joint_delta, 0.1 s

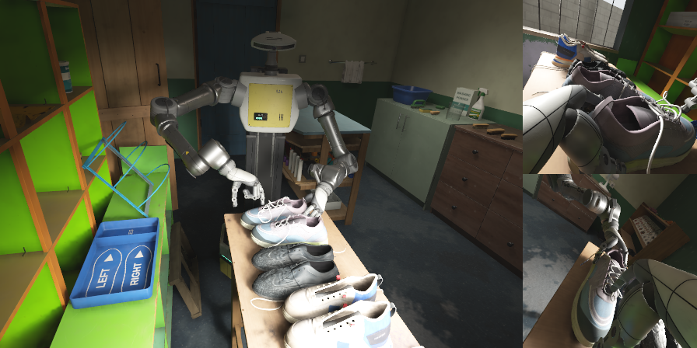R joints 71 52 -84 77 -49 44 108, 652 -104 297, 7 10 -99, 6 99 11, 58, tips 10 0 134, 16 102 136, 7 47 80, -11 43 71. L joints 20 28 -30 108 35 -47 64, 647 78 237, 6 -77 -63, -100 -7 -2, 66, tips 12 -7 134, 28 -89 135, 9 -90 135, -10 -93 131. Torso joints 685. Base. Camera 1611 -123 869, -90 6 -43, 4 100 5

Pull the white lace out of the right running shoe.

R500484495494495489506499t500500500i500500500m500500500r500499500 L495500496483505507490485t505450488i495530494m497519497r499507500 T499 B500500500
